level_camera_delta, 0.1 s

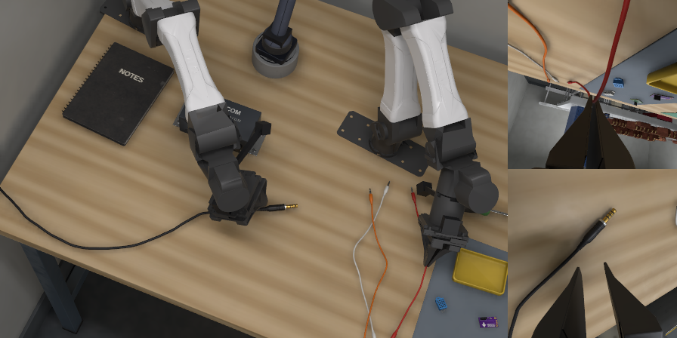R 84 1429 682, 37 91 -19, 85 -42 -32, 27. L 402 1433 564, -15 67 -73, 99 6 -15, 3. Camera 1492, 5 89 46, 100 -5 0

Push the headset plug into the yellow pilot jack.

R515504502514532499500 L500500500500500500498
